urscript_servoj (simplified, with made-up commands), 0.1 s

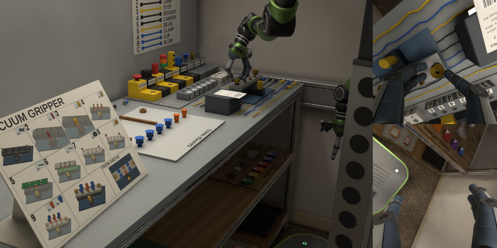R joints 14 -34 74 14 -48 16, 147 -237 720, 44 -24 -87, 64 -60 49, 126, tips 0 -75 146, 12 74 147, -12 74 147. L joints -40 26 62 -36 -100 -72, 517 -64 966, 0 -3 -100, 34 94 -3, 32, tips 0 26 145, 12 -23 146, -12 -23 146. Torso joints 823. Base. Camera -614 1408 1440, 65 -67 -35, -71 -70 1
right: servoj([0.2390, -0.5953, 1.2993, 0.2373, -0.8382, 0.2709])
right: rq_move(0)
right: set_thumb([0.000, -0.075, 0.146])
right: set_index([0.012, 0.074, 0.147])
right: set_middle([-0.012, 0.074, 0.147])
left: servoj([-0.6950, 0.4467, 1.0863, -0.6341, -1.7496, -1.2610])
left: rq_move(189)
left: set_thumb([0.000, 0.026, 0.145])
left: set_index([0.012, -0.023, 0.146])
left: set_middle([-0.012, -0.023, 0.146])
set_torso([0.823])
set_base([0.000, 0.000, 0.0000])

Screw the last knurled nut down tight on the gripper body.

right: servoj([0.2600, -0.5945, 1.2986, 0.2336, -0.8420, 0.2528])
left: servoj([-0.6835, 0.4976, 1.0181, -0.5872, -1.7242, -1.2490])
left: rq_move(192)
left: set_thumb([0.000, 0.025, 0.146])
set_base([0.000, 0.000, -0.0001])
